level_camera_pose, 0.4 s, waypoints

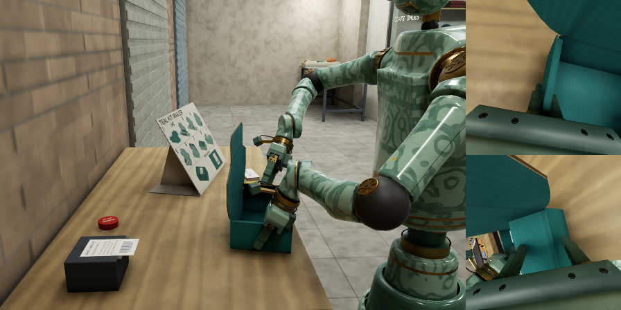R 99 425 1155, -40 76 -51, 14 60 79, 71. L 66 499 928, -46 89 6, 16 1 99, 9. Base. Camera 525, 0 27 96, 100 0 0
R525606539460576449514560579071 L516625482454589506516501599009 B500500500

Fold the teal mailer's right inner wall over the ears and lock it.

R525614537453583471516540590056 L516625482454588506515501599000
